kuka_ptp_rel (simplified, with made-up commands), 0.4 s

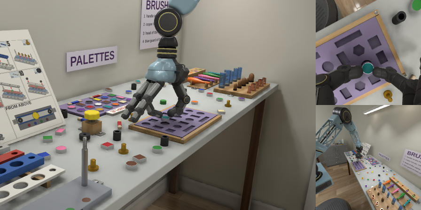R joints 1 39 14 109 1 34 -32, 660 155 31, -6 16 -99, 76 65 6, 18, tips 0 -23 157, 30 116 164, 0 19 160, -30 116 164. Torso joints 450. Camera 489 1177 375, 18 -94 -29, -98 -21 6

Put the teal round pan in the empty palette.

PTP_REL {A1 -0.23, A2 1.30, A3 -0.33, A4 0.10, A5 -0.04, A6 -1.47, A7 0.34}
GRIP(16.3)
